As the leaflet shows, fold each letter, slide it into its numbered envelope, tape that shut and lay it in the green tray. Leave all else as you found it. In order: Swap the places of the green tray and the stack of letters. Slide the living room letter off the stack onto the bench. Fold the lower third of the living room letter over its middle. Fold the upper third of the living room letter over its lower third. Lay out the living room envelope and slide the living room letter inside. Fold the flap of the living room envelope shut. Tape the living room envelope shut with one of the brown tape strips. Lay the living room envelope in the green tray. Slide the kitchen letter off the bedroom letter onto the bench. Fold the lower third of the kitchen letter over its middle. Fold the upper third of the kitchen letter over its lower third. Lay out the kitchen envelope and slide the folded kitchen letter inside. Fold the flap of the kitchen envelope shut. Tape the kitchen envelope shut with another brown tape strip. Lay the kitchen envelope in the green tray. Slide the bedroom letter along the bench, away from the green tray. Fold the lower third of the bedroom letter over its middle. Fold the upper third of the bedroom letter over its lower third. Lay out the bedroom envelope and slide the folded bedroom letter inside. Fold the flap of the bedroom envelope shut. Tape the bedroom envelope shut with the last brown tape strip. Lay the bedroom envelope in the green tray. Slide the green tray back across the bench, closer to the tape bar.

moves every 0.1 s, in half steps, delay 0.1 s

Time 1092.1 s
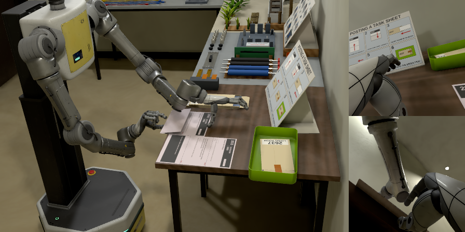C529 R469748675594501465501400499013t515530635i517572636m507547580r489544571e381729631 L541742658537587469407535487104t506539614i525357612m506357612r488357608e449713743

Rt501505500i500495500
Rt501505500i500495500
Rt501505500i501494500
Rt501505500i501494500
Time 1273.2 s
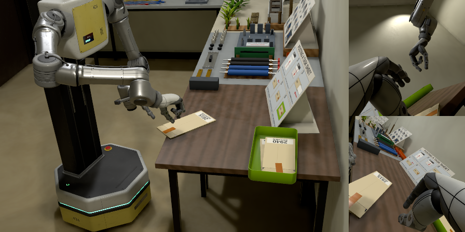C529 R483712620520597515577475558005t516535635i517566635m507547580r489543571e372645606 L459729668558551436465586537073t510502634i525412636m506413635r489413631e432728796

L477556528471500475500t502490500i500511500m500510500r500507500
L488560516471502475500t502490500i500506500m500505500r500505500
L501560503473502476500t502490500i500504500m500503500r500504500
L515554488476500478500t502489500
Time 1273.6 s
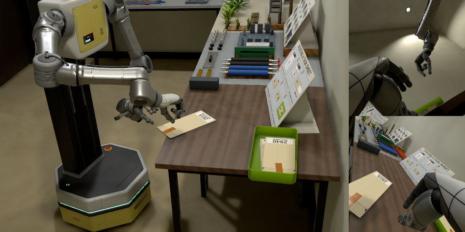C529 R483712620519597515577476558005t516535635i517566635m507547580r489543571e372645606 L454739673565525428483597519047t512489634i525426636m506426635r489424631e436727795

L521544478483500482500t502489500
L517526485492500490500t502489500m500501500
L508508495t500497500i500503500m500502500
Li500501500m500501500
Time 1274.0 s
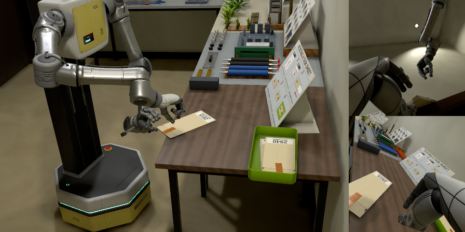C529 R483713620519597515577476558005t516535635i517566635m507547580r489543571e372645606 L457747669566507426496600505034t514477634i525427636m506427635r489427631e435724780

Lt500498500
Li500499500m500499500
hold
L501498503
